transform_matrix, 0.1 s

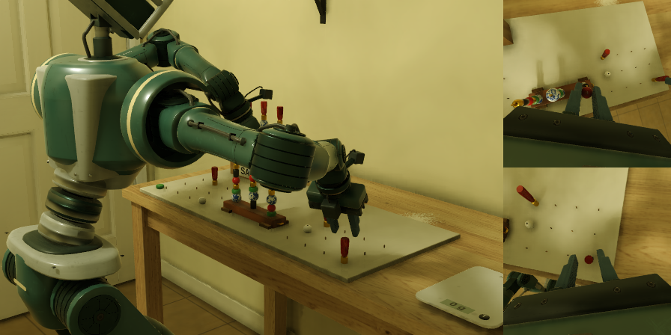R 382 -348 90, 47 18 -86, 36 -93 0, 36. L 410 -63 178, 45 -22 -86, -44 -90 0, 20. Base. Camera -619 -1265 590, 61 75 -26, 77 -63 -1
right matrix: 0.807 0.358 0.470 0.382 0.312 -0.934 0.177 -0.348 0.502 0.004 -0.865 0.090; gripper: 0.036
left matrix: 0.777 -0.436 0.454 0.410 -0.377 -0.900 -0.220 -0.063 0.505 0.000 -0.863 0.178; gripper: 0.020
base: 0.000 0.000 0.000

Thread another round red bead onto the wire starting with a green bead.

right matrix: 0.807 0.358 0.470 0.382 0.311 -0.934 0.177 -0.348 0.502 0.004 -0.865 0.081
left matrix: 0.777 -0.436 0.454 0.419 -0.376 -0.900 -0.220 -0.066 0.504 0.000 -0.864 0.177; gripper: 0.016
